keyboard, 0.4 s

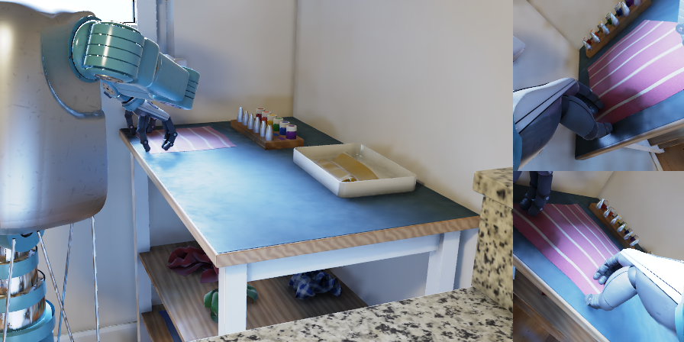R -266 492 1734, 2 100 1, 89 -2 45, 33, tips 15 22 124, 21 71 125, 4 71 125. L -338 492 1910, 2 100 1, -82 2 -57, 33, tips 15 -23 124, 21 -71 125, 4 -71 125. Base. Camera 508, 1 31 95, 100 -2 0

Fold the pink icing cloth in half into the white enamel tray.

R> x30 thumb 1 19 -5 index 0 -13 -3 middle 0 -8 -2 L> x33 thumb 2 -24 -6 index -1 15 -4 middle 0 9 -2
